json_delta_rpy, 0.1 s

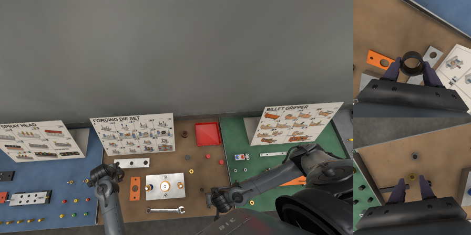R 35 -153 42, 0 0 -100, 42 91 0, 38. L 379 246 83, 0 0 -100, 98 -17 0, 57. Base. Head -29 69. Camera 209 -27 995, 32 -17 -93, -48 -88 0

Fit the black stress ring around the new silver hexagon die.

{"left": {"position": {"x": -4.1, "y": -15.6, "z": 4.0}, "rotation": {"roll": 0.0, "pitch": 0.0, "yaw": 4.0}, "grip": 0.46}}
